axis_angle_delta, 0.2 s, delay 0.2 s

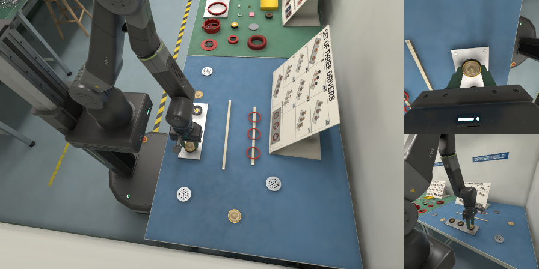R 377 -80 39, 0 0 -100, -100 0 0, 43. Base. Camera 551 -449 840, -14 46 -88, 99 13 -9

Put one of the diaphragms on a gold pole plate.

position: -0.1 -0.1 -0.1; rotation: -0.91 -0.09 -0.40 0.1; gripper: 5.3
base: 0.0 0.0 0.0
